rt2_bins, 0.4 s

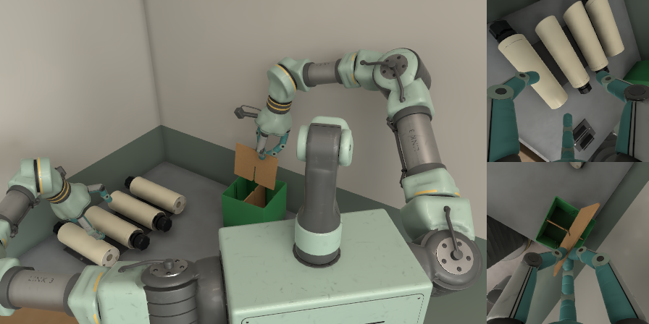R 593 -25 1005, 16 19 -97, 78 -63 0, 0, tips 0 -10 146, 7 4 145, -5 4 145. L 533 434 902, 41 -29 -86, 60 -63 50, 98, tips 0 57 147, 49 -29 147, -49 -29 147. Base. Camera -463 166 1676, 83 -10 -54, -14 -99 -3

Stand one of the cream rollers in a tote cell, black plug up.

0 129 128 128 128 128 128 243 128 129 128 128 128 128 128 128 128 125 149 105 171 145 142 79 128 128 128 128 128 128 128 128 128 128 128 128
